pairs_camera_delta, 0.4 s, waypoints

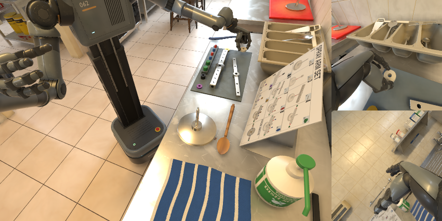R -253 -105 353, 93 -37 5, 27 58 -76, 96, tips 17 -13 122, 29 106 123, 6 107 125, -18 107 121. L 472 -383 1076, 18 92 34, -94 26 -20, 19, tips 16 -21 123, 25 -68 125, 6 -44 64, -13 -41 57. Base. Camera 1529, -9 -64 -76

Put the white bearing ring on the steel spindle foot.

R: position x=-1 y=+1 z=+0 thumb thumb_x=+0 thumb_y=+0 thumb_z=+0 | L: position x=-46 y=+38 z=-68 rotation rx=+0.6 ry=+7.6 rz=+8.8 grip=-14 thumb thumb_x=+3 thumb_y=-8 thumb_z=-2 index index_x=-1 index_y=+9 index_z=-2 middle middle_x=+0 middle_y=-1 middle_z=-1 ring ring_x=+0 ring_y=-1 ring_z=+0 | base forward=+0 left=+0 turn_left=+0.0
